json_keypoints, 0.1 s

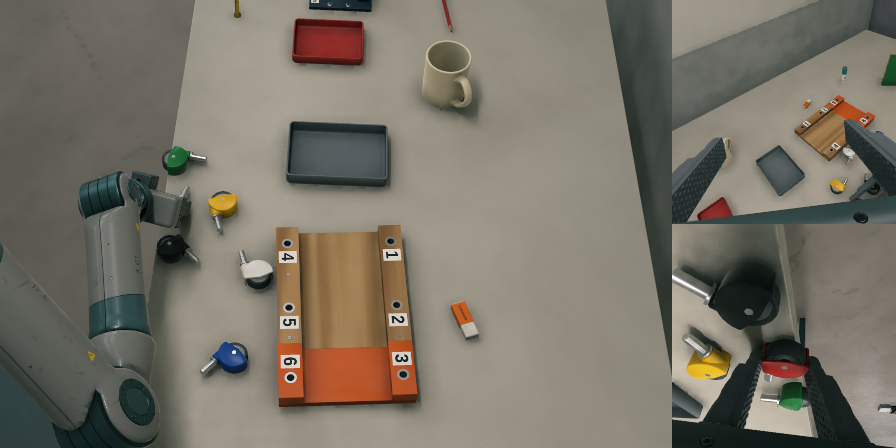R 456 -156 20, 49 37 -79, -61 79 0, 46. L 604 -12 538, 30 -78 -54, -93 -37 1, 128. Camera 52 -1121 1392, 36 46 -81, 81 -58 3
{"right": {"points": [397.7, -201.1, 114.7, 476.2, -182.6, 19.8, 436.0, -130.3, 19.7]}, "left": {"points": [567.5, 81.8, 602.9, 535.2, -39.5, 538.6, 672.8, 15.0, 537.1]}}

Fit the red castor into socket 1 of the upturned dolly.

{"right": {"points": [397.5, -201.3, 118.7, 472.9, -178.8, 23.9, 438.9, -134.5, 23.8]}, "left": {"points": [567.2, 81.6, 603.0, 535.0, -39.7, 538.6, 672.6, 14.8, 537.3]}}
